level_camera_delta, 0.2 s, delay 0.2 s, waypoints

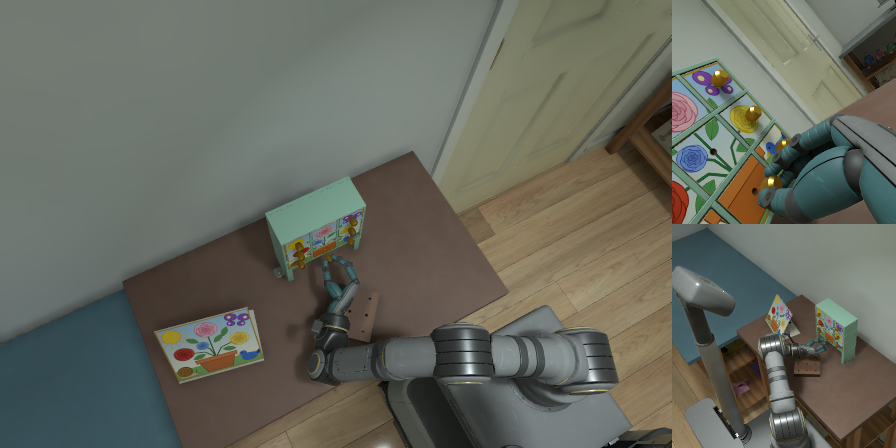R 11 996 356, -47 0 88, 88 -1 47, 8, tips 13 28 105, 20 49 105, 6 49 105. Base. Camera 1098, 2 91 41, 100 -2 0

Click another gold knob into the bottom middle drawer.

R497499504500500500492t501510497i499495499m500494497 B500501500
